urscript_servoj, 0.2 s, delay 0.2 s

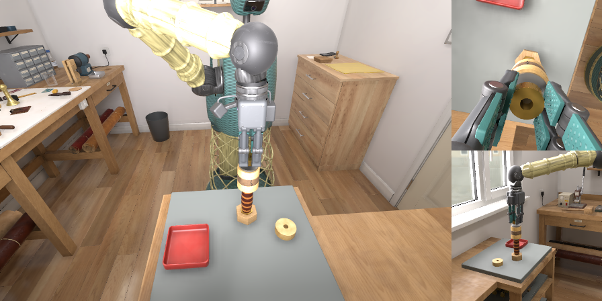R joints 137 28 48 89 -49 -77 -39, 788 -142 251, 2 1 -100, -99 16 -2, 29. Torso joints 497. Camera 1195 -246 549, -82 9 -56, 13 99 -2
servoj([2.3911, 0.4831, 0.8337, 1.5604, -0.8509, -1.3514, -0.6785])
rq_move(188)
set_torso([0.497])

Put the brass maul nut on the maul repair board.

servoj([2.3007, 0.5454, 0.9872, 1.5621, -0.9662, -1.4374, -1.4946])
rq_move(255)
